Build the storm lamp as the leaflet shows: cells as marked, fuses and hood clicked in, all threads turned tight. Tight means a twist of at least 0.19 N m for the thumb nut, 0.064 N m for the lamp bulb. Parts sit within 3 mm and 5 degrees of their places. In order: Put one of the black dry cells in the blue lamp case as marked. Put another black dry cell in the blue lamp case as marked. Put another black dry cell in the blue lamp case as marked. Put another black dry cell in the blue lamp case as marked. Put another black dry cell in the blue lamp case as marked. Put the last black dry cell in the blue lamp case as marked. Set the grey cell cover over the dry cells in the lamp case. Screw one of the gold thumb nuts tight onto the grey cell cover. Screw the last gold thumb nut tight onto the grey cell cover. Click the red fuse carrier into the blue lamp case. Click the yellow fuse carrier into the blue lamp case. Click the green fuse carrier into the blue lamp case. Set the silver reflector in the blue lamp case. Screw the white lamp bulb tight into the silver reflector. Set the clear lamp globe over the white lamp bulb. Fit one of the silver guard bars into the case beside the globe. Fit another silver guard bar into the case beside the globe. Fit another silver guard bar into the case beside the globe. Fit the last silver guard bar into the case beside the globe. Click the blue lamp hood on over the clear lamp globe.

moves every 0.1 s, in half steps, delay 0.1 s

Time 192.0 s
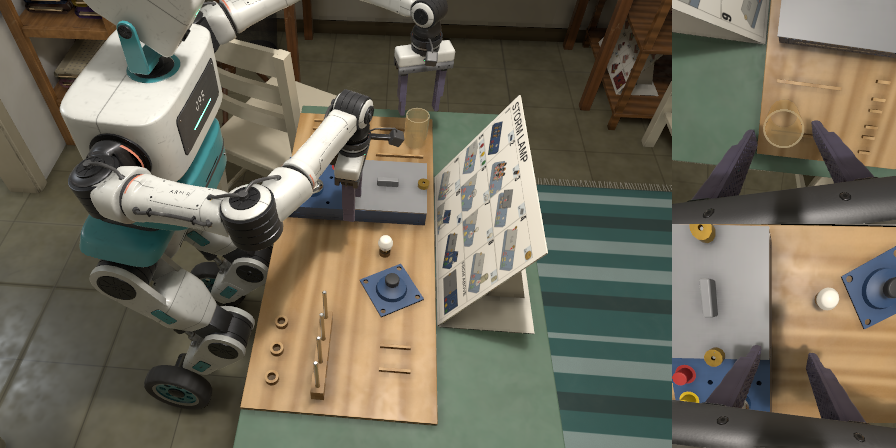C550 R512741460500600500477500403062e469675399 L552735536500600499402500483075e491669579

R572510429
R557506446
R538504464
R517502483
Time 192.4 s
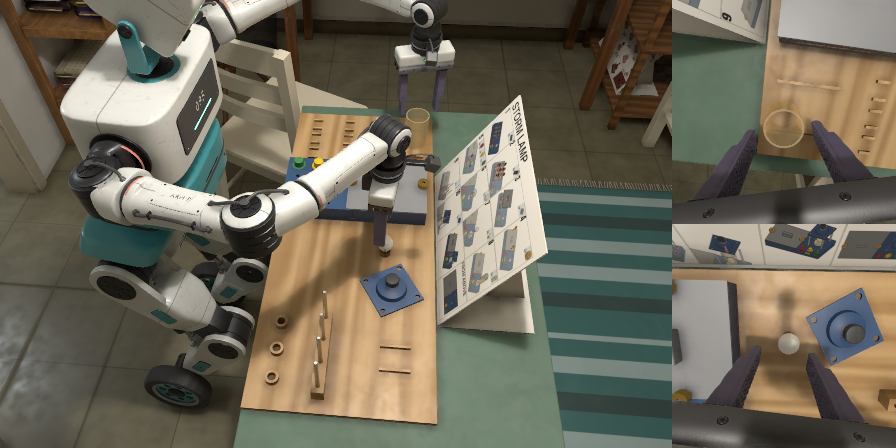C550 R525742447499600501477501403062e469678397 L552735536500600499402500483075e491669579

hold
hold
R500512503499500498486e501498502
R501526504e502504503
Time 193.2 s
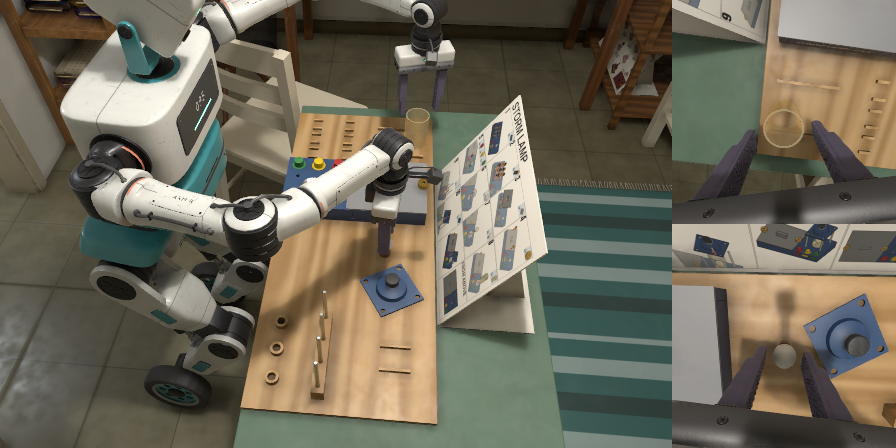C550 R528749445500600500477500403048e469680398 L552735536500600499402500483075e491669579

R500514500
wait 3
R500498500500500500480
hold
hold
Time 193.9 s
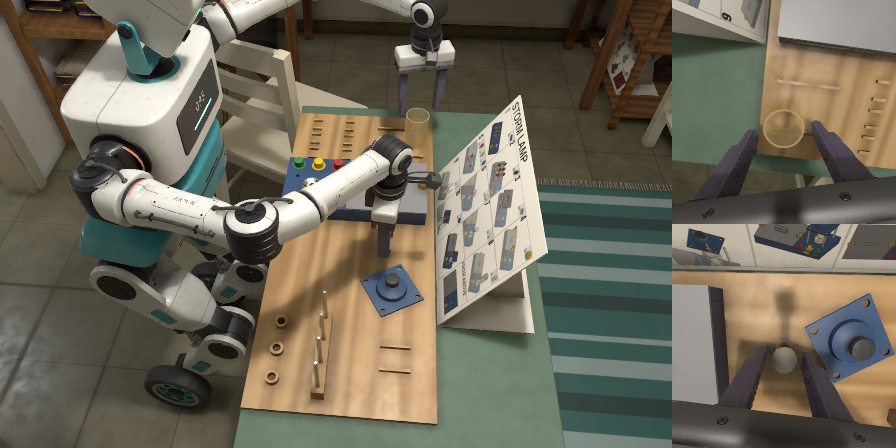C550 R527753445500600500477500403048e469682397 L552735536500600499402500483075e491669579

hold
hold
hold
R501484502
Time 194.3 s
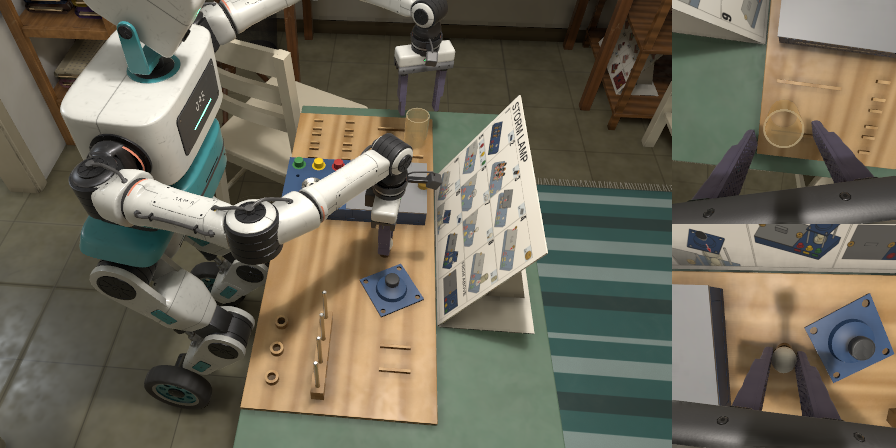C550 R527752445500600500477500403031e469682397 L552735536500600499402500483075e491669579

R501456502
R483438517500486500500
R453440544498460501500
R428454568498440501500
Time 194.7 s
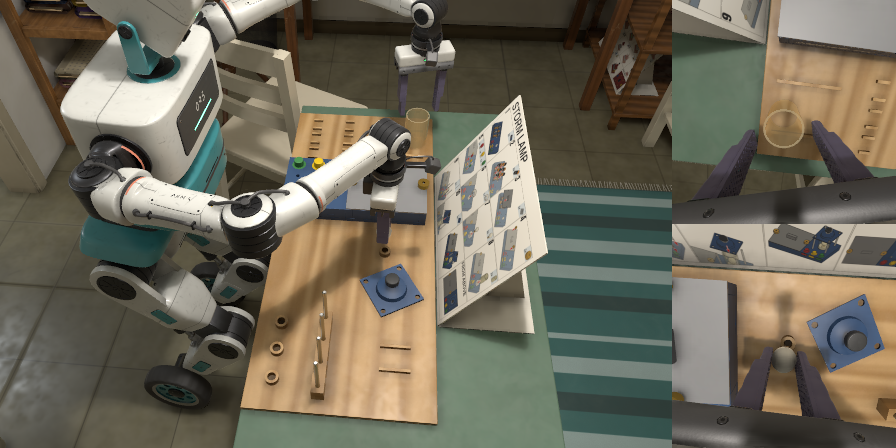C550 R525743447501600500485500401031e469678398 L552735536500600499402500483075e491669579

R418470581500428500500
R413482587501424502500
R411488588501422502500
R413490587501424502500
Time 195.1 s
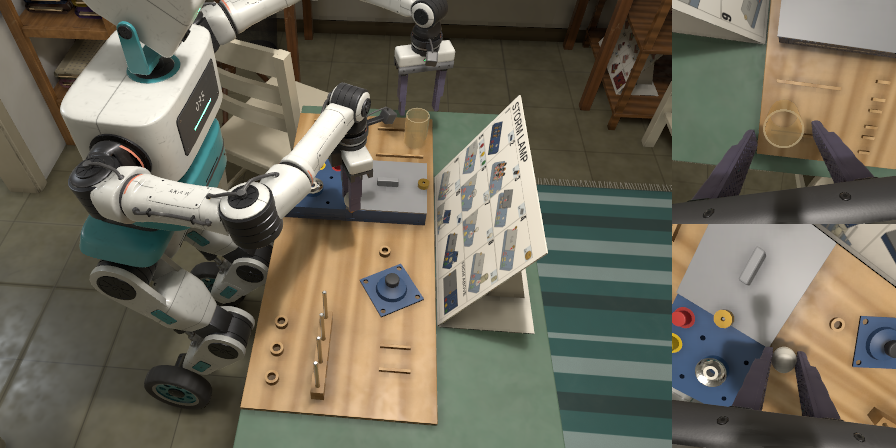C550 R509737463501600500532499405031e469674399 L552735536500600499402500483075e491669579

R415494583501426502500e514492542
R428500571501438502500e511492539
R445508553501454502500
R467508532501472502500
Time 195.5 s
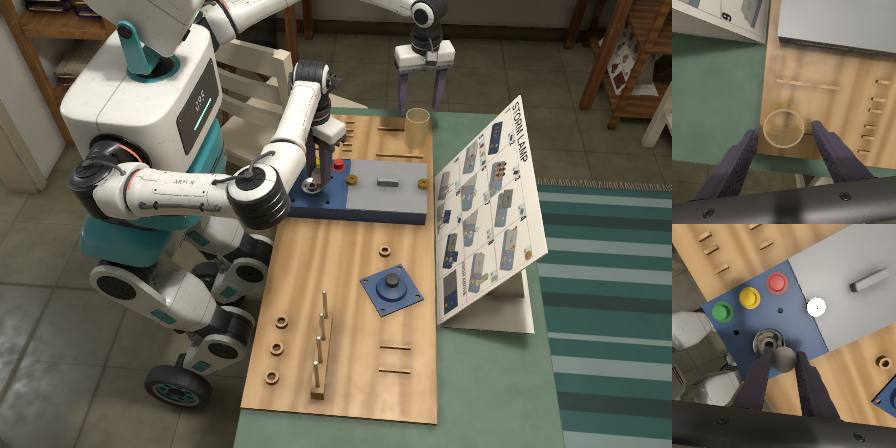C550 R490736482501600500579499438031e471672408 L552735536500600499402500483075e491669579

R487504512500488500500
hold
R500500500
hold
R500502500
R500506500
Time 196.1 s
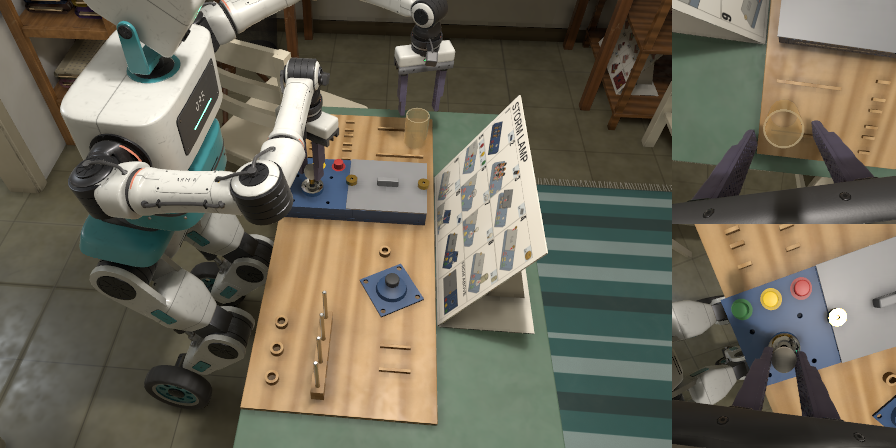C550 R487737484501600500584499446031e472672410 L552735536500600499402500483075e491669579

R500510500500500503500
R502510499
R502510499
R500510500
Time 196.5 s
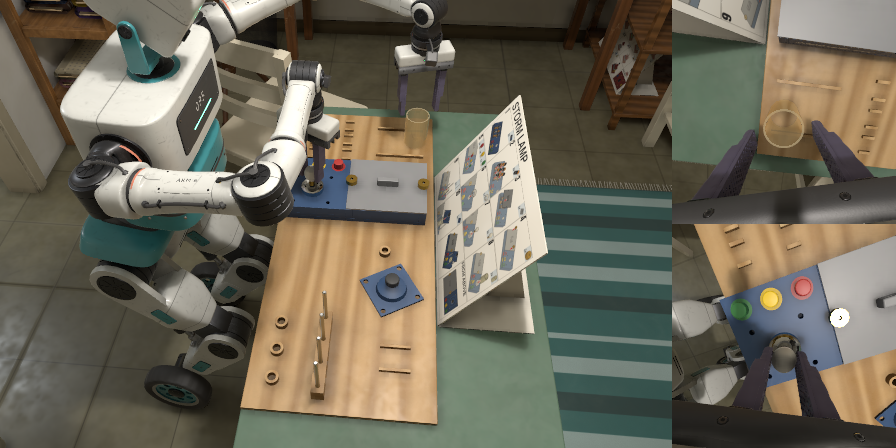C550 R487739484500600500584500446031e472674411 L552735536500600499402500483075e491669579

hold
R500502500
hold
hold
R500502500500546500500
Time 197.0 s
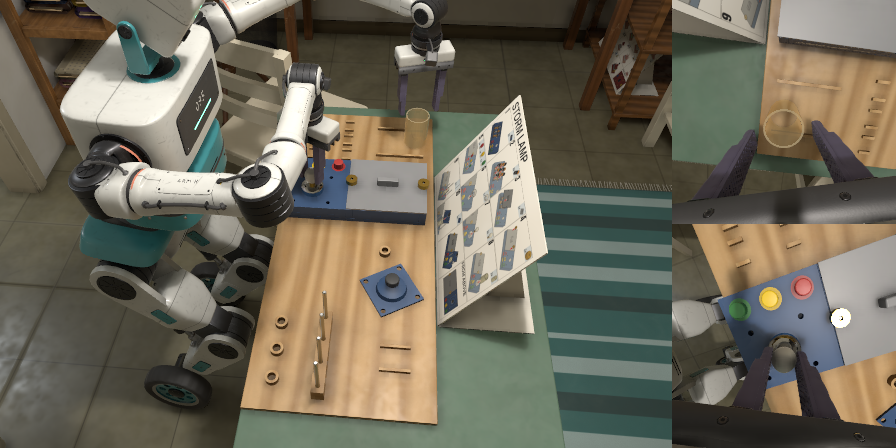C550 R487740484500600500584500445031e473674411 L552735536500600499402500483075e491669579

R500502500500594500500
R500502500500614500500
R500502500500616500500
R500502500500614500500
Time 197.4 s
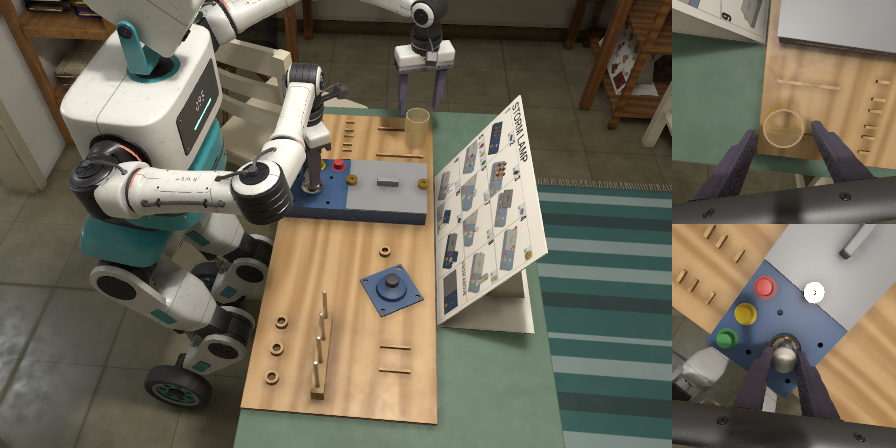C550 R487740484500600500532500405031e472673411 L552735536500600499402500483075e491669579

R502502499500614500500e496478501
R502502499500614500500
R502502499500614500500
R502502499500614500500
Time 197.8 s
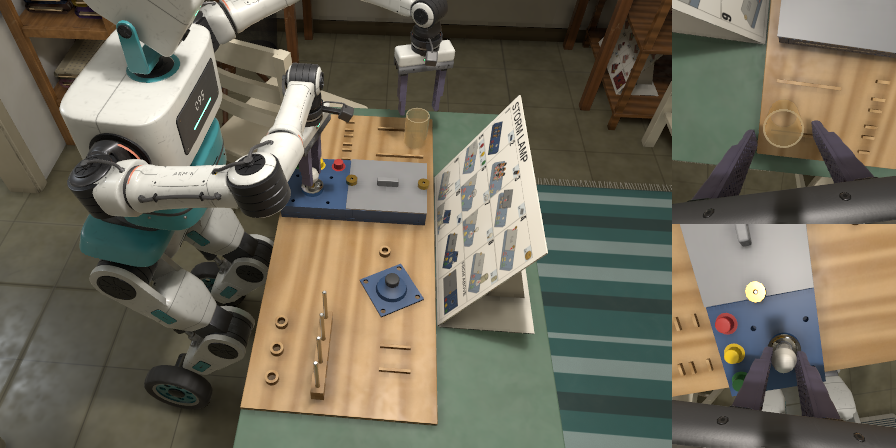C550 R487740484500600500459500409031e471669411 L552735536500600499402500483075e491669579

R502502499500614500500
R502502499500614500500e494476505
R500502497500614500500
R499502498498614501500
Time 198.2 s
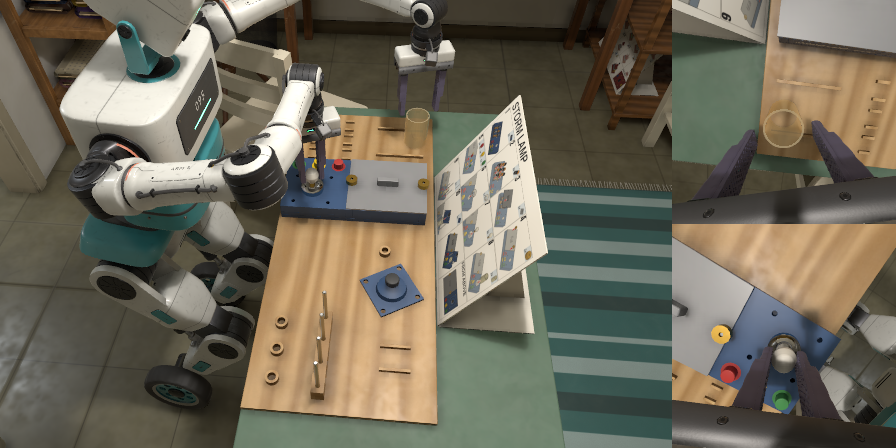C550 R487740484500600500402500482031e470665411 L552735536500600499402500483075e491669579

R499502498498614501500
R499502498498614501500
R499502498500614500500e492472509
R499502498500614500500
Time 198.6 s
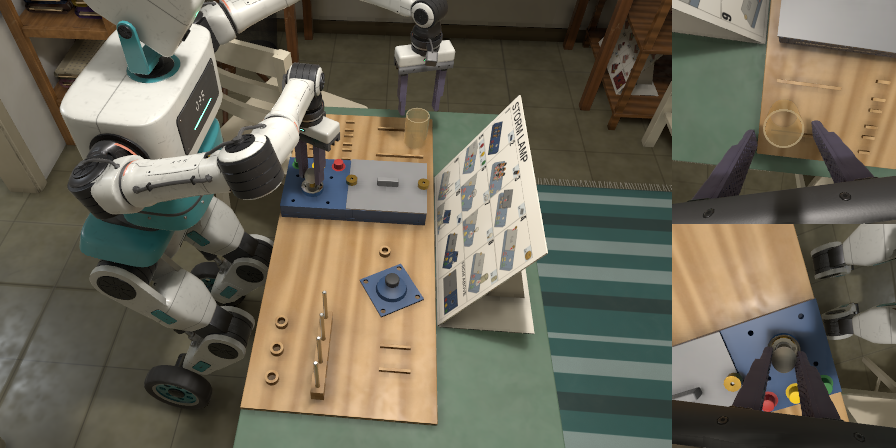C550 R487740484500600500422500563031e469660413 L552735536500600499402500482075e491669579

R499502498498612501500
R499502498498612501500
R499502498500614500500
R499502498500614500500e483466515
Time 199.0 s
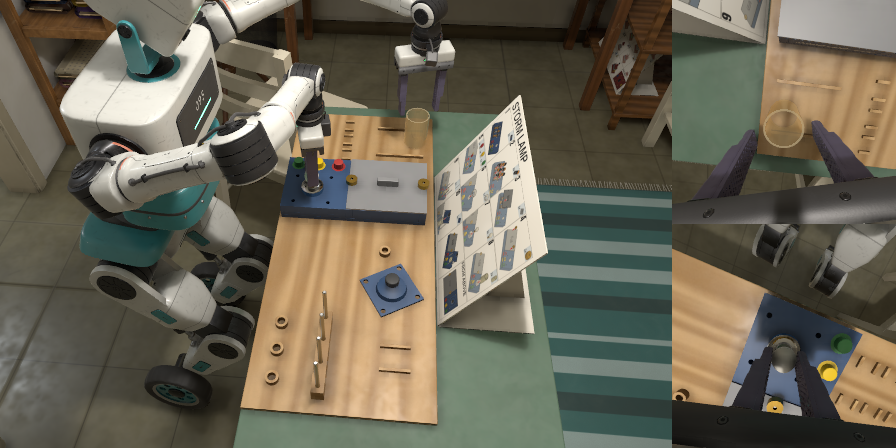C550 R487740484500600500496500600031e467654415 L552735536500600499402500483075e491669579

R499502498500614500500
R500502500500614500500
R500502500498614501500
R500502500498614501500
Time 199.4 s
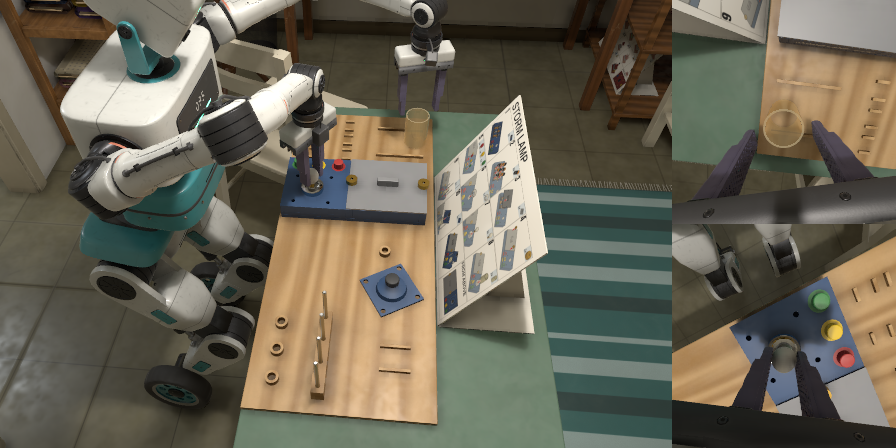C550 R487740484500600501573500568031e464647418 L552735536500600499402500483075e491669579

R500502500500606500500
R500502500500566500500
hold
hold
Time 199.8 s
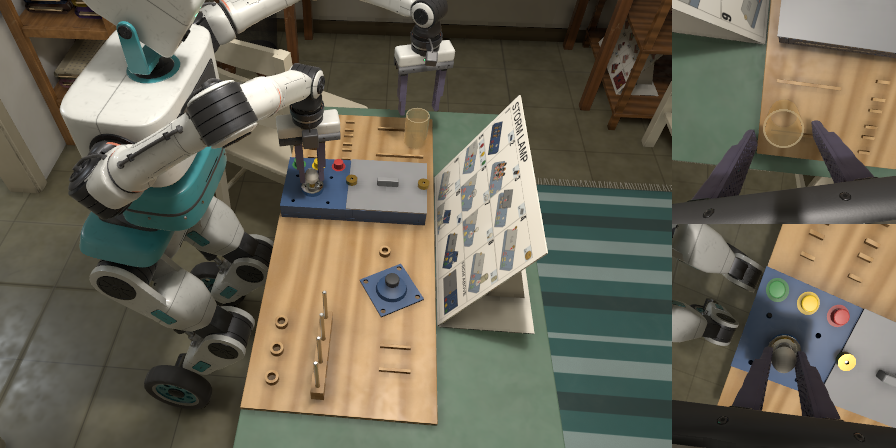C550 R487740484500600501599500513031e460641421 L552735536500600499402500483075e491669579

hold
R500502500498496501510
R500502500498486501500
R500502500500448500500
R500502500500408500500
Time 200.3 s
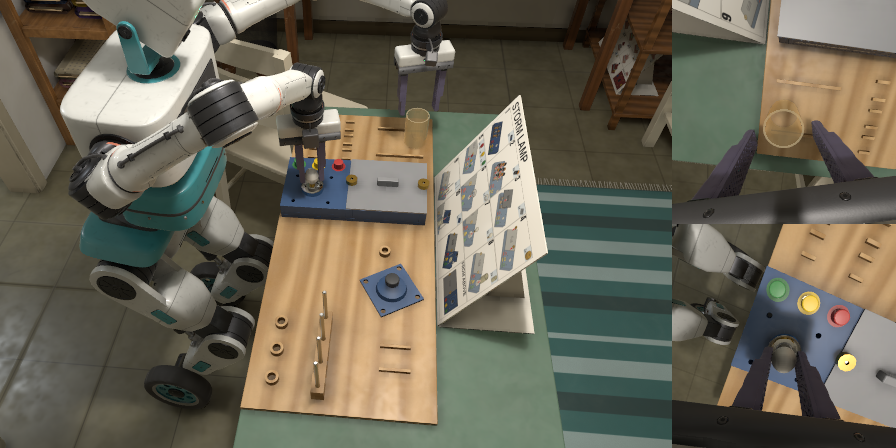C550 R487740484500600500599500517031e460642422 L552735536500600499402500483075e491669579

R500502500500388500500
R500498500500386500500
R500498500500388500500
R500500500500388500500
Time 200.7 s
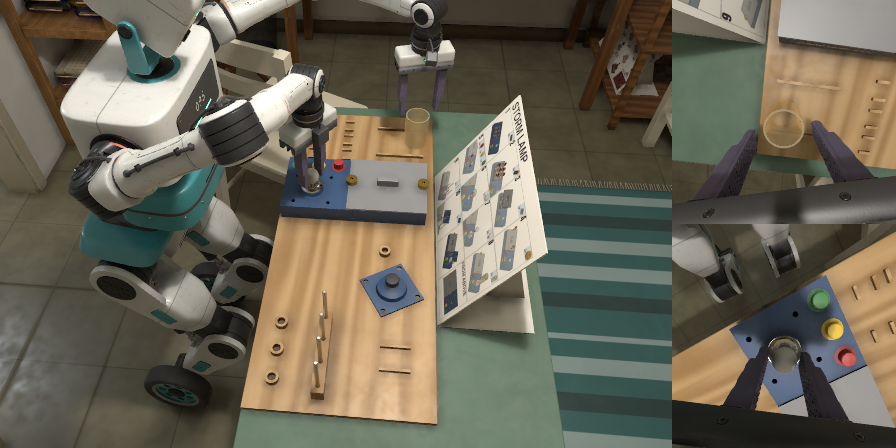C550 R487741484499600500560500580041e464648417 L552735536500600499402500483075e491669579

R500502500500388500500e512526489
R500500500500388500500
R500500500500388500500
R500500500500388500500
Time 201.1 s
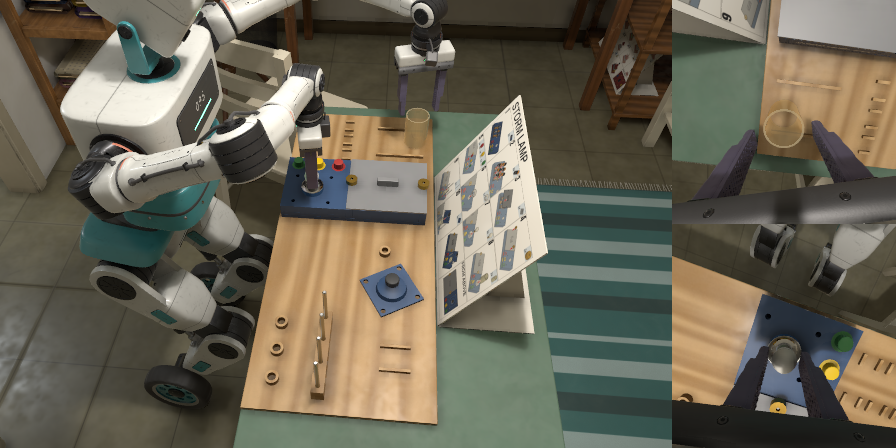C550 R487741484500600499480501598041e467655415 L552735536500600499402500483075e491669579

R500500500500388500500
R500500500500388500500
R500500500500388500500e506520495
R500500500500388500500
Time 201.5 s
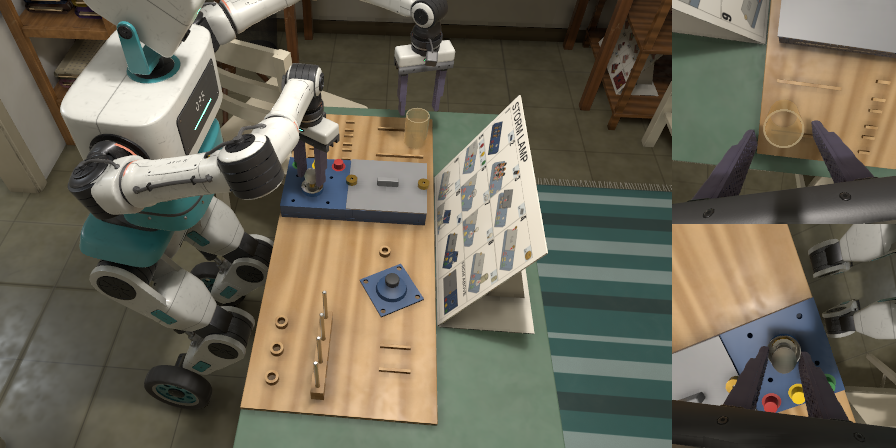C550 R487741484500600499413501550041e469661413 L552735536500600499402500483075e491669579

R500502500500388500500
R500502500500388500500
R500500500498388501500
R500498500498388501500e504514499
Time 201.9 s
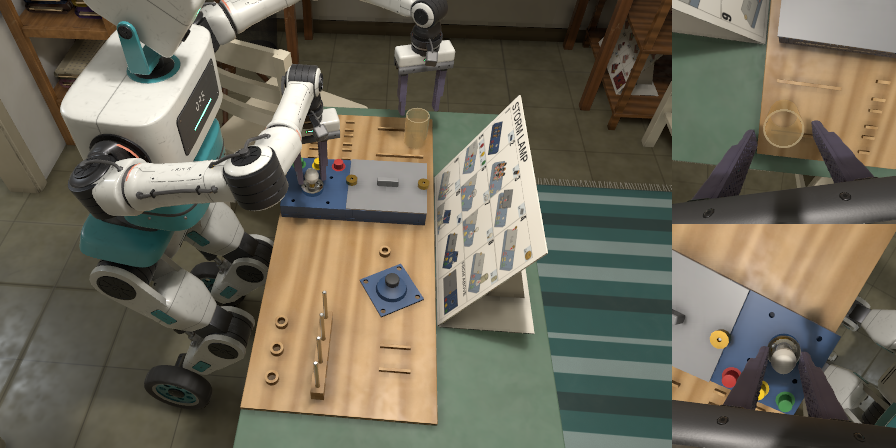C550 R487741484501600500405501468041e471666411 L552735536500600499402500483075e491669579

R500500500500388500500
R500500500500388500500
R500502500500388500500
R501500502500388500500
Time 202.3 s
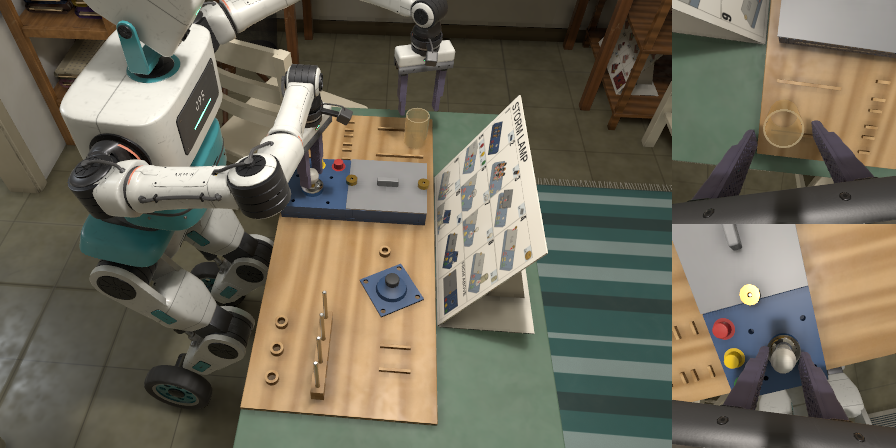C550 R487741484501600500461500408041e472670411 L552735536500600500402500483075e491669579

R500500500500388500500
R500500500500388500500e502510499
R500502500500388500500
R500500500500394500500
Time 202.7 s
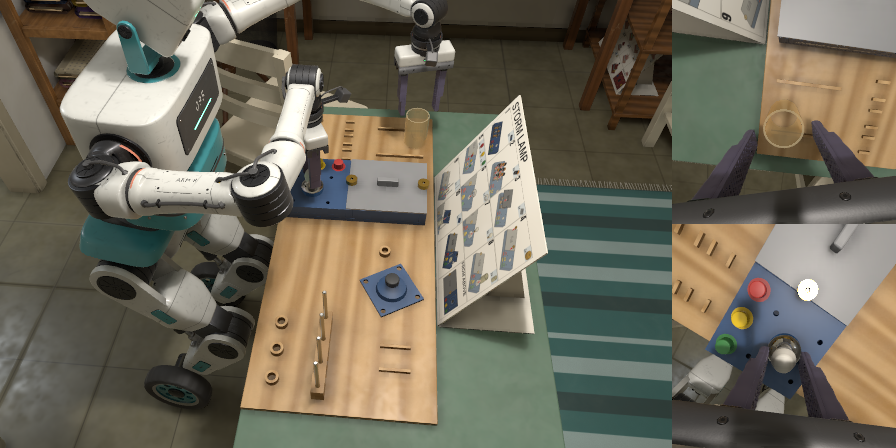C550 R487741484500600501533501406041e472673410 L552735536500600499402500483075e491669579

R500500500499434498500
R500500500499478498500
hold
R500500500500500500500
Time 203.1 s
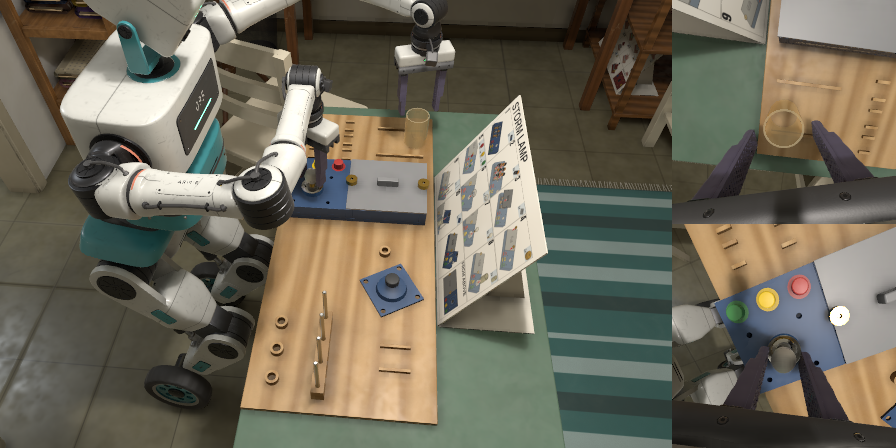C550 R487741484500600501581500442041e473675410 L552735536500600499402500483075e491669579

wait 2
R500500500500504500486
R500500500500514500500
R500500500500552500500
R500500500500590500500
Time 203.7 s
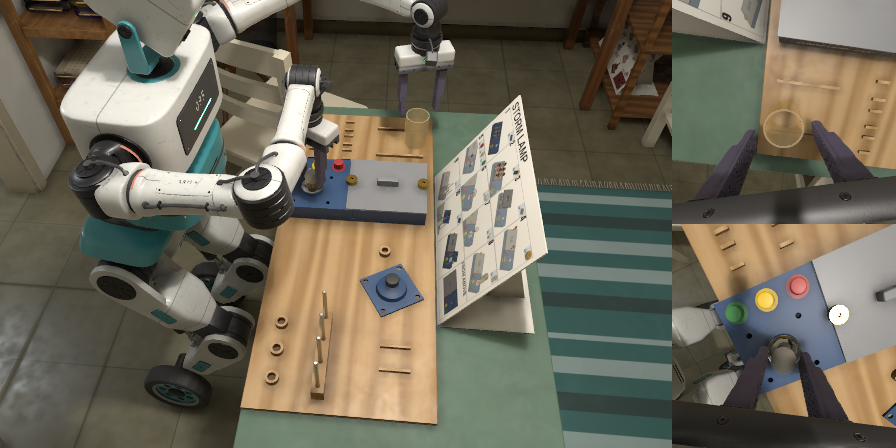C550 R487741484501600501580500440041e473675410 L552735536500600499402500483075e491669579

R500500500500608500500
R500500500500612500500e497480502
R500500500501612502500
R500500500501612502500
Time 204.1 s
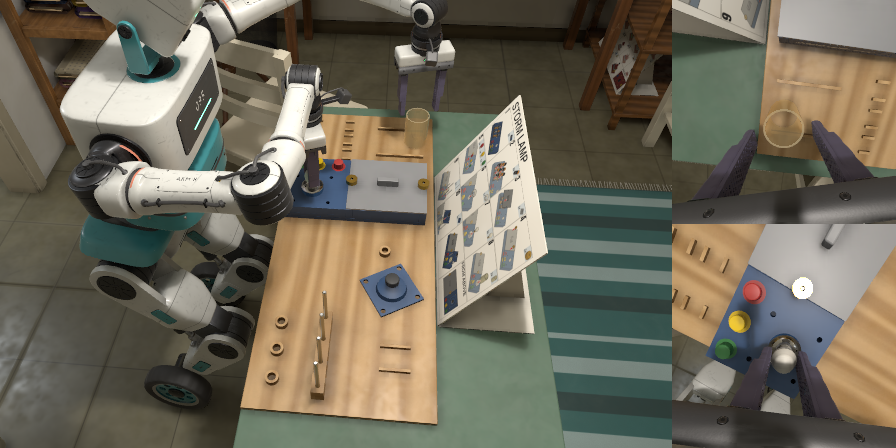C550 R487741484501600500516500401031e472672411 L552735536500600499402500483075e491669579

R500500500500612500500
R500500500500612500500e496482501
R500500500500612500500
R500500500500614500500
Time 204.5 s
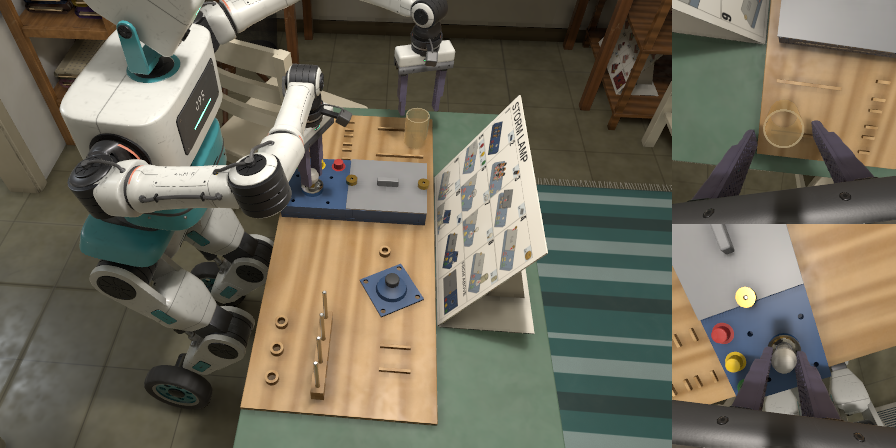C550 R487741484500600500445500416031e472669411 L552735536500600499402500483075e491669579

R500500500500614500500e494478502
R500500500500612500500
R500500500500612500500
R499500498500612500500
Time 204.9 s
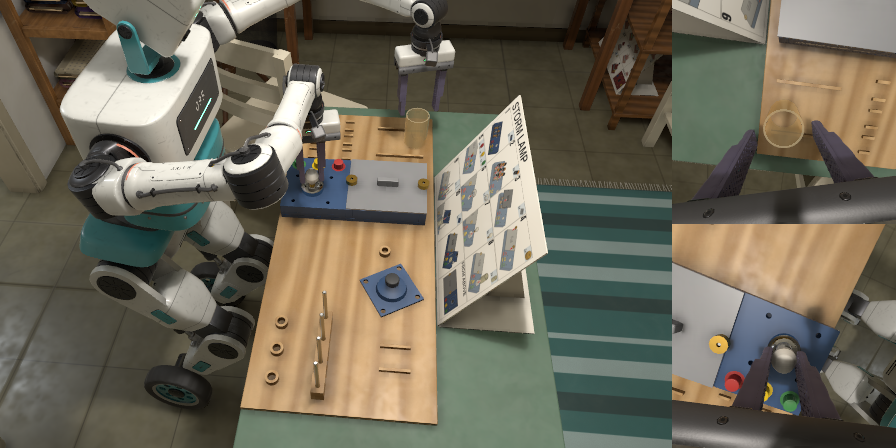C550 R487741484500600500401500486031e470664412 L552735536500600499402500483075e491669579

R499500498500612500500e491472504
R500500500500612500500
R500500500500612500500
R500500500498612501500
